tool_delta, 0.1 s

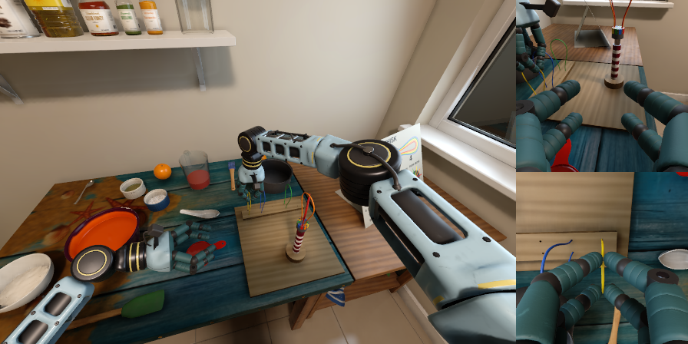R -29 504 471, -7 100 -2, -97 -7 -23, 0, tips 19 -6 131, 19 9 131, -19 8 131, -19 -7 131. L -127 452 256, 90 26 36, 37 0 -93, 40, tips 18 28 131, 19 -28 131, -19 -28 131, -19 28 131. Base. Camera 1388, 0 65 76, 100 0 0

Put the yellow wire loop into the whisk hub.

R501501493500500500500t500504498i500495498m500495498r500503499 L500500500500500500501t500500500i500500500m500500500r500500500 B500500500
